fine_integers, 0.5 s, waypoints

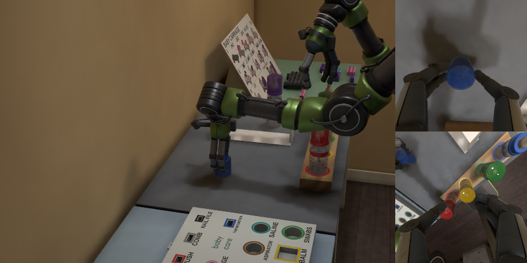R 407 -37 265, 1 2 -100, -61 -79 -2, 56, tips 0 -37 145, 12 36 148, -12 36 148. L 655 76 43, 0 0 -100, 0 -100 0, 44, tips 0 32 146, 12 -29 147, -12 -30 147. Base. Camera 285 1401 831, 28 -85 -45, -96 -29 -5
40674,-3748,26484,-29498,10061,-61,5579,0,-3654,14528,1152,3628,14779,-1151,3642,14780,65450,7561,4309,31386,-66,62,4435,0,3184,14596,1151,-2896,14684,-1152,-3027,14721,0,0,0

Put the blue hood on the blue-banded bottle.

41103,-18169,25664,-27919,13847,6,5653,0,-3644,14531,1151,3653,14744,-1152,3601,14637,62994,4789,7914,31397,-72,54,2568,0,1772,14238,1152,-1998,14477,-1152,-1980,14488,-9,7,5
